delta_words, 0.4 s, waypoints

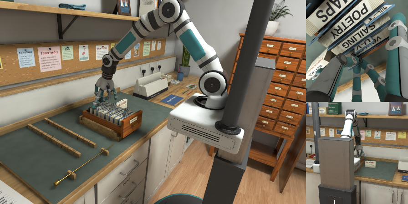R -256 463 1058, -20 98 9, -83 -22 51, 4, tips 0 -6 144, 100 -33 140, 7 10 148, -7 10 148, -89 -29 145. Base. Camera 1410, 4 39 92, 99 -10 0

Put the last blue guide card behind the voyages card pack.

R up 4 open 11t500490502i508497493m503504499r499502499l482494489
